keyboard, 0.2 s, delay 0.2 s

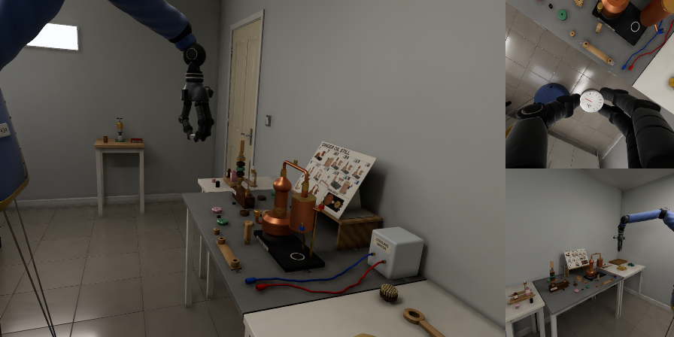R -191 172 1154, 3 100 -1, 76 -3 -65, 27, tips 0 -25 175, 15 26 178, -15 24 177. Base. Camera 656, 2 23 97, 100 -7 0

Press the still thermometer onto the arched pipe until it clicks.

> x15 B 27 0 0.0
